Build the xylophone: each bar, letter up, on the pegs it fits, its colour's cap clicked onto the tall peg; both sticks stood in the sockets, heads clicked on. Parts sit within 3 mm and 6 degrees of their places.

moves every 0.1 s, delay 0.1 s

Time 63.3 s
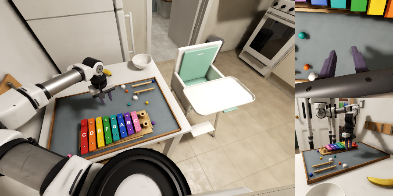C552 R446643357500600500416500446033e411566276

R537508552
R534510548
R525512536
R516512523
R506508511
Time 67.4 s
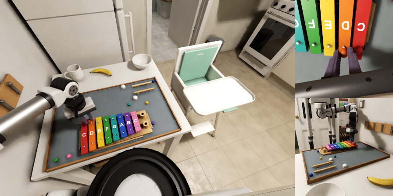C552 R429641323500600500416500445017e407562238

R500512501
R500507500
R500506500
R500507500
R500504500
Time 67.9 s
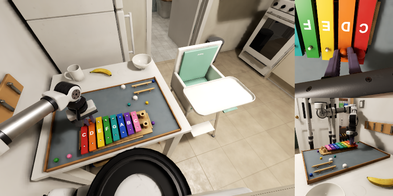C552 R429646323500600500416500445017e407564239

hold
hold
R500505500
R500507500
R500507500
hold
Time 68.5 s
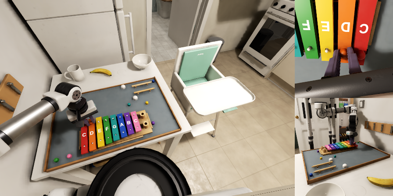C552 R429647324500600500416500445017e407565239

hold
R500504500
R500501501500500500510
R500500501500500500507
hold
hold
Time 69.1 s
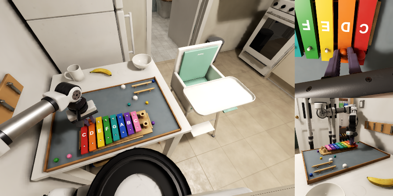C552 R429647323500600500416500445017e407565239

R500499500500500500506
R500491500
R502483501
R511483506
R524489513
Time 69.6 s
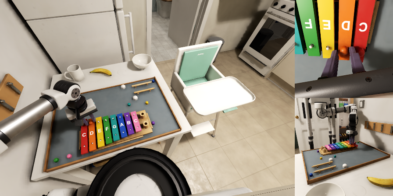C552 R429643324500600500416500445032e407563239

R540496522
R551501528
R557504532
R559505532
R559506533
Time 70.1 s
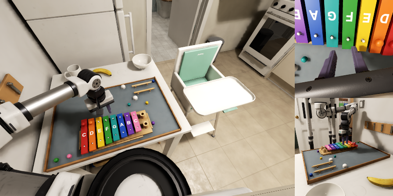C552 R450641335500600500416500445033e408562258

R559507533
R560507533
R559507532501499500500
R556508531
R552509528
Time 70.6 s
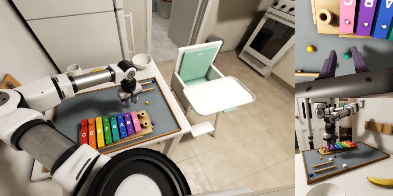C552 R481644351500600500416500445033e418565291

R540511521e526514537
R525512514
R511508507
hold
hold
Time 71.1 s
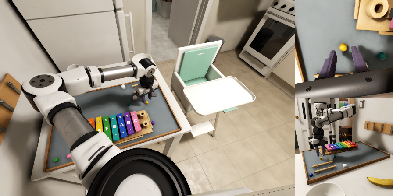C552 R499649361500600500417500445033e429570307

R500500499
R500502500
R500513501
R499523501
R499521500
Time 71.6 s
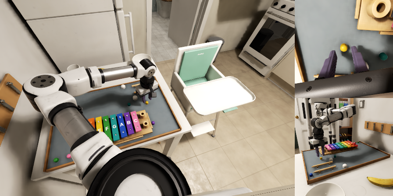C552 R499651361500600500417500445033e429571308

R500512500500500500467
R500504500
hold
hold
hold
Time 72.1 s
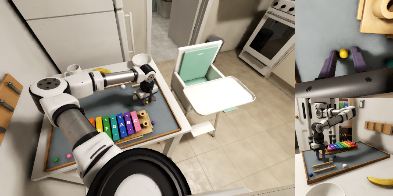C552 R499657361500600500417500445033e429574308

hold
hold
hold
R500499500
R500492500
R498485499
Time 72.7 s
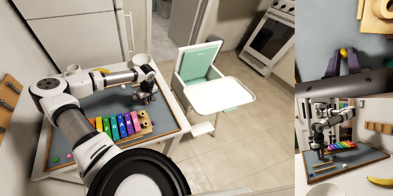C552 R499657361500600500417500445016e429574308

R489482494
R479483487
R466484479
R456485474
R451486470
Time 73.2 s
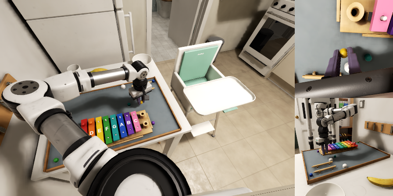C552 R488648355500600501417500445016e423568300

R449487469
R448487469
R448488469
R448488468e486494441
R449489468e490495441
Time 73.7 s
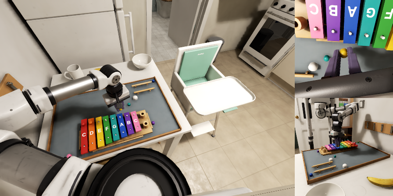C552 R462641339500600501417500445016e410562271

R451491470
R456495473
R466500480
R477504487
R489504494
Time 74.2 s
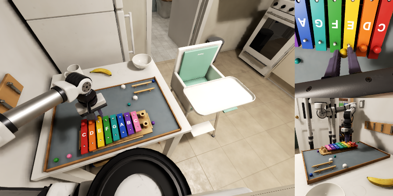C552 R440639326500600501417500445016e407560245

hold
R500500500
hold
R500501500
R500508500
R500514500
R500514501
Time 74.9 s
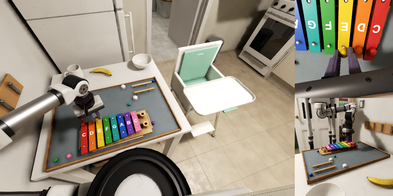C552 R438641325499600500417500445016e407561242

R500511501
R500507500
R500505500
R500505500
R500503500
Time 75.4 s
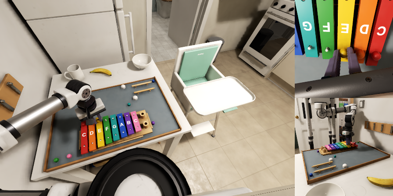C552 R438646325500600500417500445016e407564244

hold
hold
R500504500
R500507500
R500507500
hold
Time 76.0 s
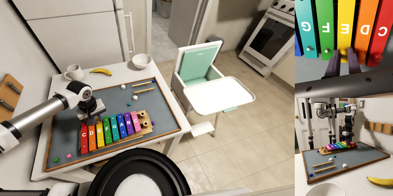C552 R438647325499600501417500445016e406564244

hold
R500503500
R500501500500500499510
R500500500500500499508
hold
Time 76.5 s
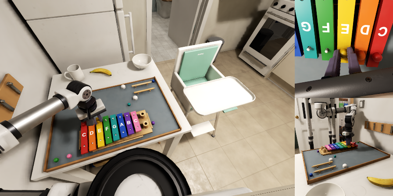C552 R438647325500600500417500445016e407564243

hold
hold
Re501492502
Re503481505
Re505475508
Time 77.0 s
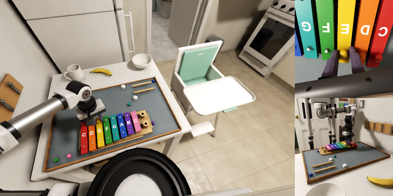C552 R438647325500600501417501445024e407563243

R500497500500500500509e505478506
R500488500
R497483497
R491486490
R482492481
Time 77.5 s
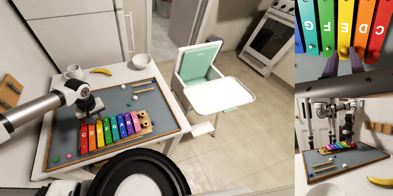C552 R437643325500600500417500445024e409553244

R471498469
R462502460
R458505456
R457507455
R457509454
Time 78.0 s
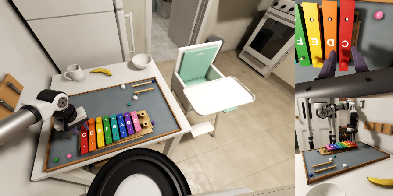C552 R422642309500600501417501445033e412552224

R457510455
R460511457
R466512463499499500500e511503477
R476512474e507495490
R485510485e503491500
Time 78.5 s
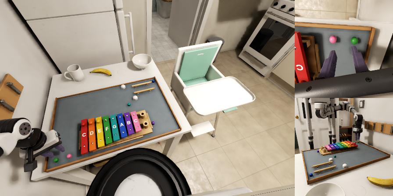C552 R401647287500600501417501444033e419555205

R493506493e501493502
hold
hold
hold
R500513501
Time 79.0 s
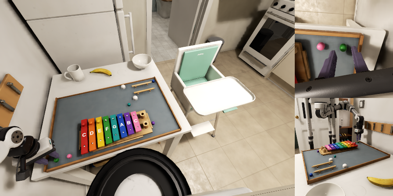C552 R397650283500600500417500444033e420552205

R500524502
R501522502
R500511501500500501467
R500504500
R500501500500500500500
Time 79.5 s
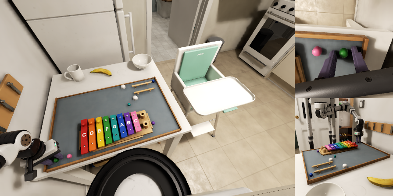C552 R397658283500600500417500444033e418557206

R500500500
hold
hold
R500499500
R500491500
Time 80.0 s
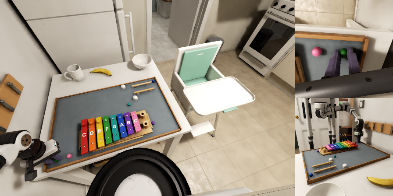C552 R397658283500600500417500444016e418557206

R502483502
R512480511
R523482521
R535483532e493495518
R544483539e489505520
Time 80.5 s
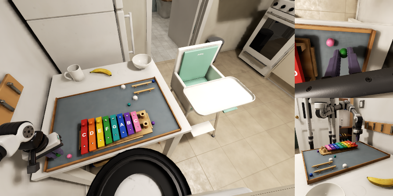C552 R403650289500600500417500444016e418552208

R548484543e486505529
R549485544e486498539
R549485545e487494546
R549486544
R547488543
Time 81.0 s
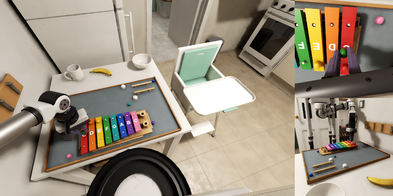C552 R429641311500600500417500444016e412551225

R544492539
R534498530
R523502521
R511503511
hold
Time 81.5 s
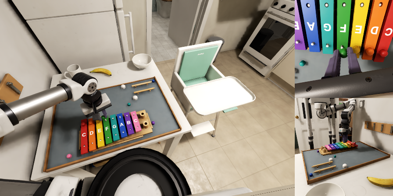C552 R446639327500600500417500444016e410551249

hold
hold
hold
R500508500
R500515500
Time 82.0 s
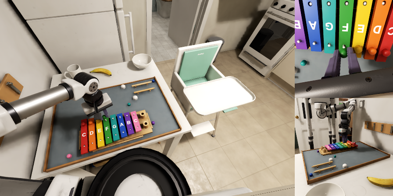C552 R447639327500600500417500444016e409551250

R500516500
R500511500
R500507500
R500505500
R500504500
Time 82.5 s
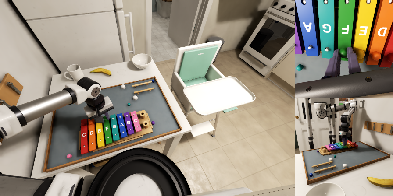C552 R447646327500600500417500444016e409554252

R500503500
hold
hold
R500504500
R500507500
R500507499
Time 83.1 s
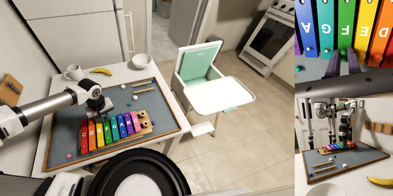C552 R447647327500600500417500444016e408555252

hold
hold
R500503499
R500501499500500500510
R500500499500500500508
hold
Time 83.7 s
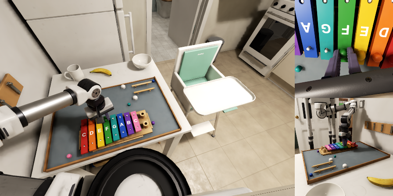C552 R447647327500600500417500444016e408555252

hold
R500499500500500500507
R500491500
R501484502
R506484508
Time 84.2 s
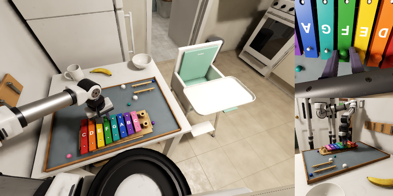C552 R447646327500600500417500444025e409554251

R513488516
R523494528
R530498538
R536503543
R537506545500499500500
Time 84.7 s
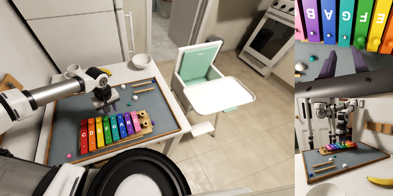C552 R455640338500600500417500444033e411553264

R535511542
R530515536
R520518525
R511517514
R503511505
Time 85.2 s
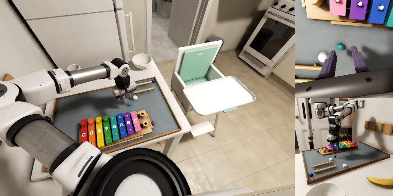C552 R471646357500600500418500443033e418559289

R501504501
hold
hold
R499513500
R499524501
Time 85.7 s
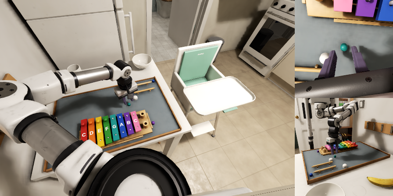C552 R472649358500600500418500443033e419561291

R500522501
R500512500500500500467
hold
hold
hold
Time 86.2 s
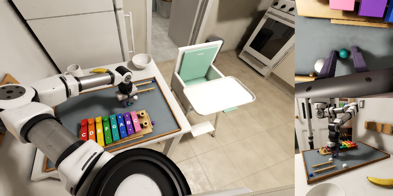C552 R472657358500600500418500443033e419566293

hold
hold
R500499500
R500491500
R499483498
R493477488
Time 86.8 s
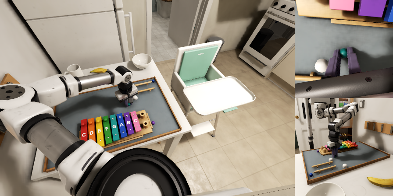C552 R472656358500600500418500443016e419565293

R486476476
R479474463
R475475455
R474478453
R475482456
